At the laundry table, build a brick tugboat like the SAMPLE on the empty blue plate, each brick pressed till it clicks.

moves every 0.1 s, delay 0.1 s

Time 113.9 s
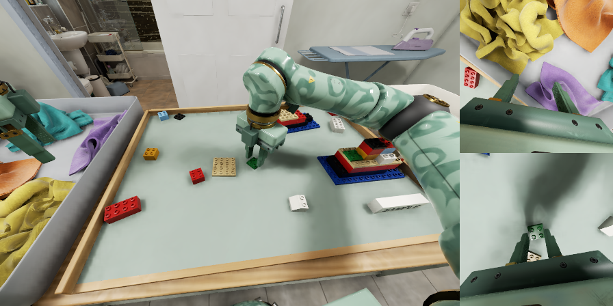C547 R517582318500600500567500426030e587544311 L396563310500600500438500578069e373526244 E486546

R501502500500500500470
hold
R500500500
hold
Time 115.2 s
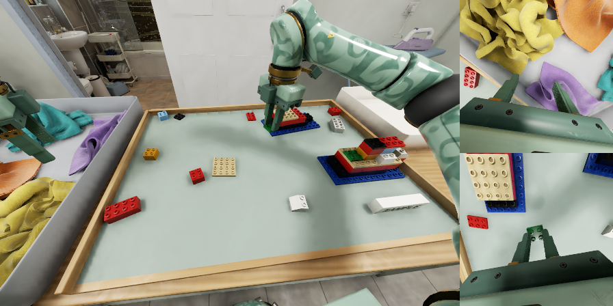C547 R531568343500600499545499411024e592533308 L396563310500600500438500578069e373526244 E486546

R527492543502513500500
R521503534502511499500
R512507519501506499500
R504507506
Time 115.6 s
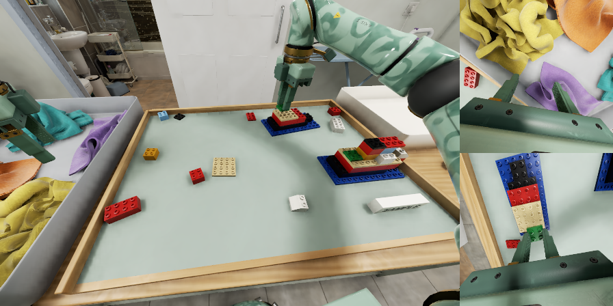C547 R543564362499600500527500404024e589529309 L396563310500600500438500578069e373526244 E486546

R500505500
hold
R500501500
hold
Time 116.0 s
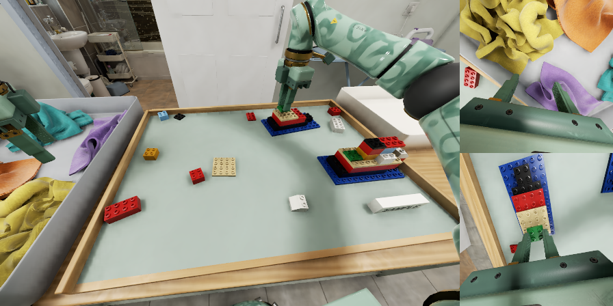C547 R544566363500600500526501403024e589530309 L396563310500600500438500578069e373526244 E486546

hold
hold
R499504499
R499508499500499500500
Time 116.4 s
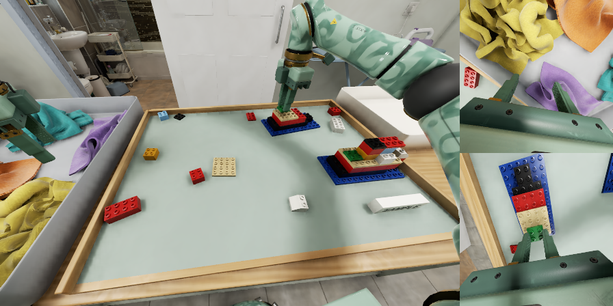C547 R544567363500600501526501403024e589530309 L396563310500600500438500578069e373526244 E486546

R500508499
R500505499
hold
hold
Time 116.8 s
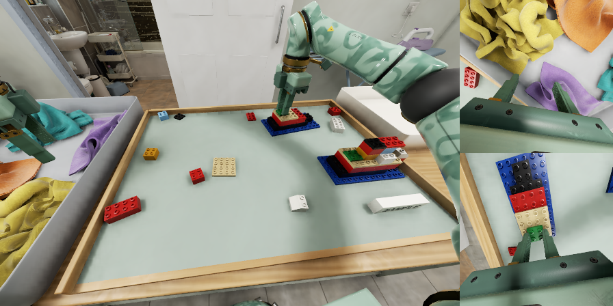C547 R544570363500600500526500404024e589532309 L396563310500600500438500578069e373526244 E486546

R500500500
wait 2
R500503499
R500506499
R500509499499500500500
R500511499
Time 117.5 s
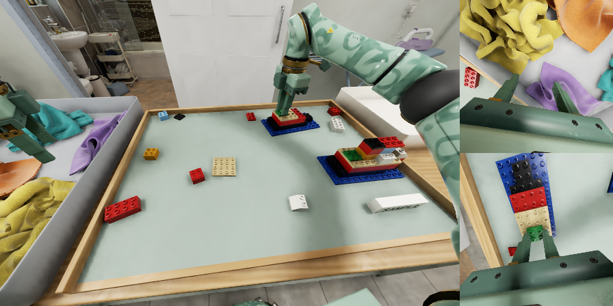C547 R544570364500600501527501404024e589533310 L396563310500600500438500578069e373526244 E486546

R500509499
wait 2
R500504499
R500500499499500500512
R500499499
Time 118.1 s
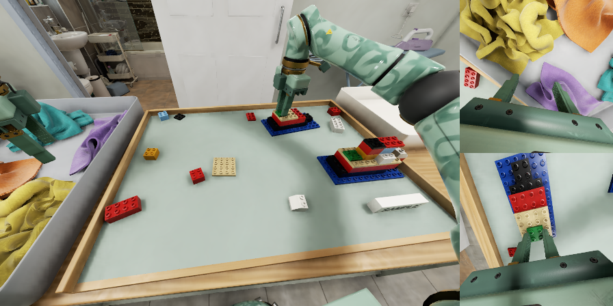C547 R544571364500600501526501404024e589533310 L396563310500600500438500578069e373526244 E486546

hold
hold
R499497498
R492486496500501501500
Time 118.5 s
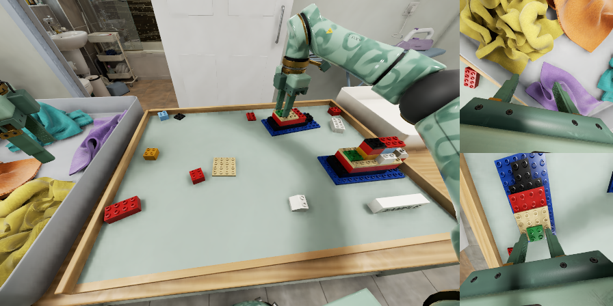C547 R544571363500600500526500404036e589532309 L396563310500600500438500578069e373526244 E486546

R482476493500502502500
R464482487500503502500
R449495481499504503513e476507509
R442503478499504504500
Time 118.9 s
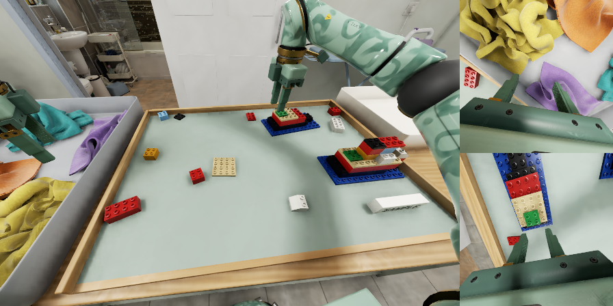C547 R535564360497600500524501403036e585529311 L396563310500600500438500578069e373526244 E486546

R442505478499504504500
R442504478499505504500
R442504478499505504500
R443504478500504504500
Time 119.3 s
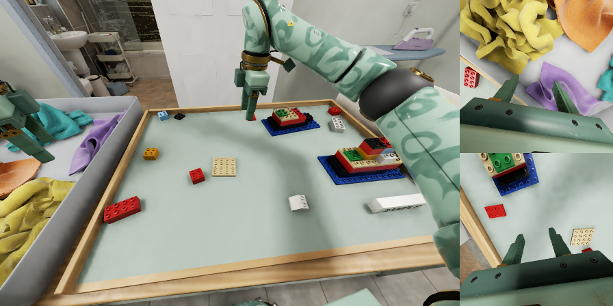C547 R509565351492600499517500401049e571534315 L396563310500600500438500578069e373526244 E486546

R443504478500504505500
R442504478499505505500
R442504479499505504500
R442504479500504504500
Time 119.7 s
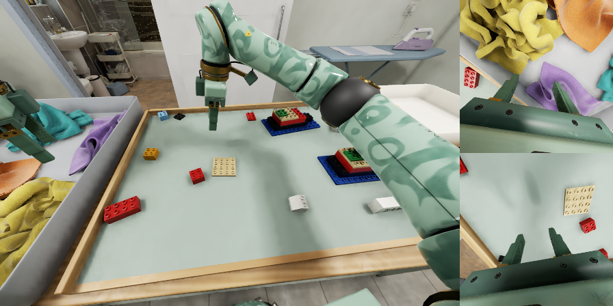C547 R480568340485599499509500400049e548539315 L396563310500600500438500578069e373526244 E486546

R443504478500504504500
R443504479500504504500
R444505480501504505500e458497485
R452509482501504504500e466499485
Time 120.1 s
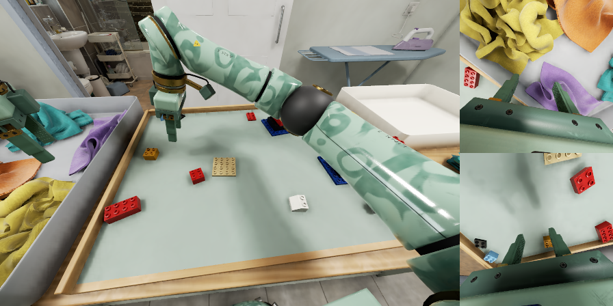C547 R458569332481598499503500400049e533540311 L396563310500600500438500578069e373526244 E486546

R463513486501504503500e473503487
R479513493e487505492
R494509499e498504498
R501504501500500501500e503503501
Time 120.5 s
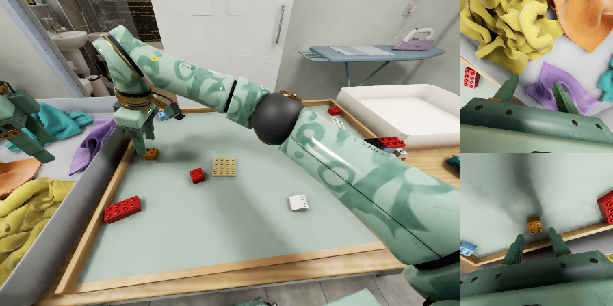C547 R441574326477597501498500400049e521540306 L396563310500600500438500578069e374526244 E486546

R501502500e503502501
Re502500501
hold
hold
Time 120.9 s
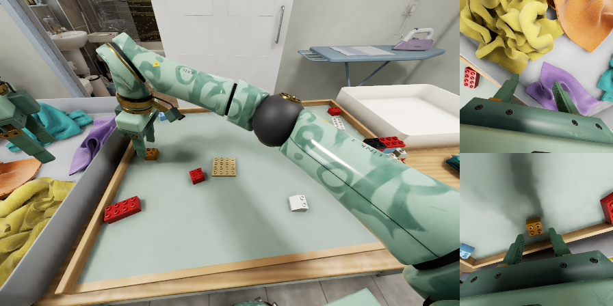C547 R441576326476597501498500400049e521541306 L396563310500600500438500578069e373526244 E486546

R501499500
hold
hold
R500509500500499500496
R500517500
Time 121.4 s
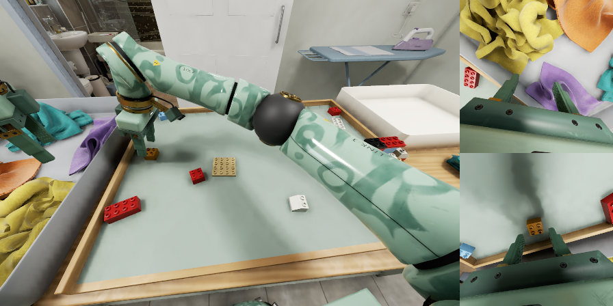C547 R441576326476597501498500400049e521540306 L396563310500600500438500578069e373526244 E486546

R501515500
R501510499
R500505499
R500502499500500501460
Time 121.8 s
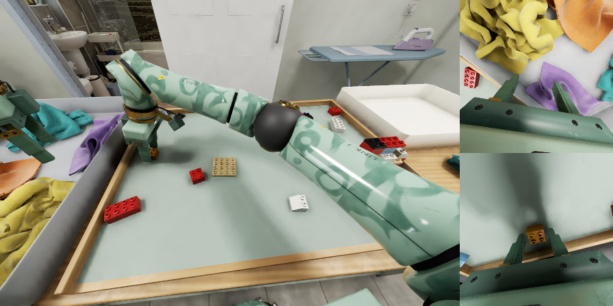C547 R441582326476597501499500400045e522544307 L396563310500600500438500578069e373526244 E486546

R500500499500500501460
R501500500500500500490
R501500500500500500490
R502498500500500500490
R508486502500499500500
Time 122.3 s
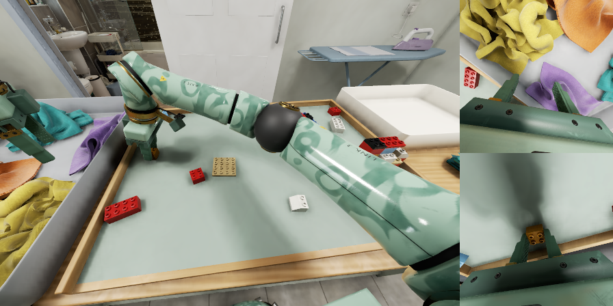C547 R441583326475597501499500400030e523545307 L396563310500600500438500578069e373526244 E486546

R518474506500498500500
R535476512500497500500
R549484517500497500500
R556489520500496500500
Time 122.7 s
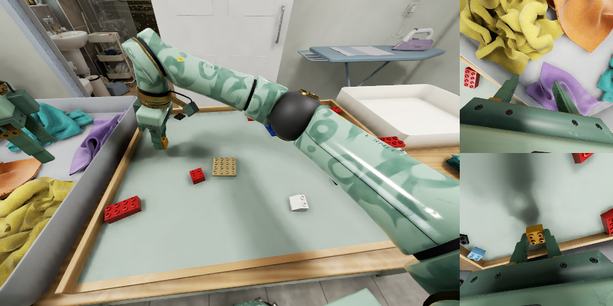C547 R452574330475597500502501400030e530541311 L396563310500600500438500578069e374526244 E486546

R557491520500496499500
R557491520500496499500
R557491520500496499500
R557492520499496499500
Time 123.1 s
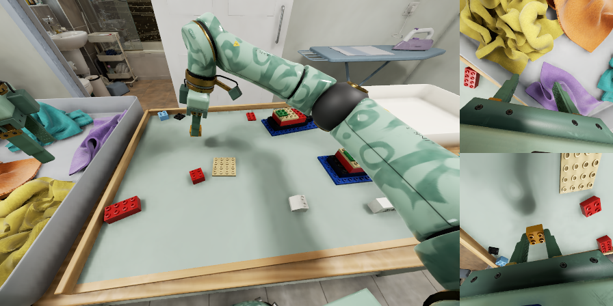C547 R477570339475597499508501400030e553540316 L396563310500600500438500578069e373526244 E486546

R557492520499496499500
R557491520500496500500
R557491519500496500500
R557491519500496499500
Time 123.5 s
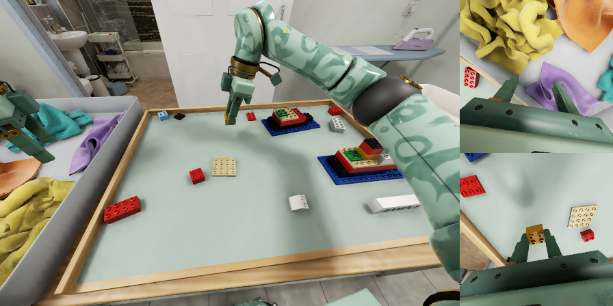C547 R502566348475597497514501401030e572537315 L396563310500600500438500578069e373526244 E486546

R556491520500497499500
R556491520500497500500
R556491520500496500500
R556491519500496499500
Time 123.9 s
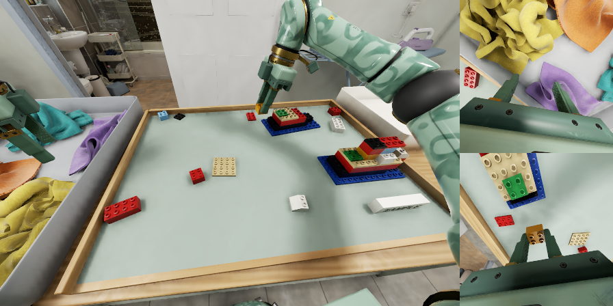C547 R527563357475597496520501402030e587533310 L396563310500600500438500578069e373526244 E486546

R554493518500496499500
R546502516501497499500
R536511512501498499500
R520512506
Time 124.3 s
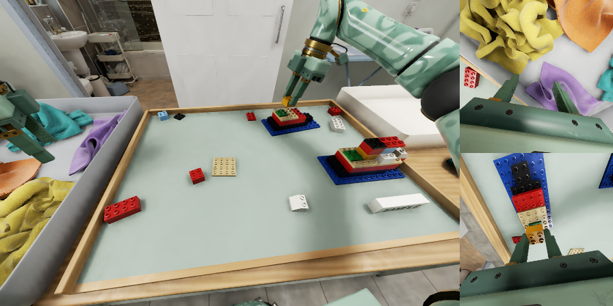C547 R551563365476597495525501403030e595530306 L396563310500600500438500578069e373526244 E486546

R506508502500499500500
R500504500
R499502499
hold
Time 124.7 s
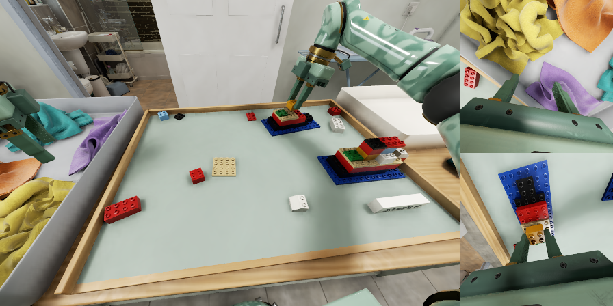C547 R552565366476597494526501403030e596531306 L396563310500600500438500578069e373526244 E486546

hold
hold
R499502499
R499505499500500499500
R499505499
